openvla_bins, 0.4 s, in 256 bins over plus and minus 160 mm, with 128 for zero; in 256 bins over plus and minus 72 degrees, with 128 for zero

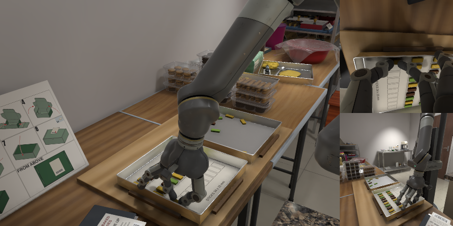R 21 217 846, -14 84 52, -80 -40 44, 8, tips 0 -18 175, 30 96 175, 0 13 177, -30 94 177. Camera 608, -1 -90 -43

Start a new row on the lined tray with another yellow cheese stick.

128 127 127 128 128 128 28 128 120 130 128 141 121 128 139 131 128 142 121
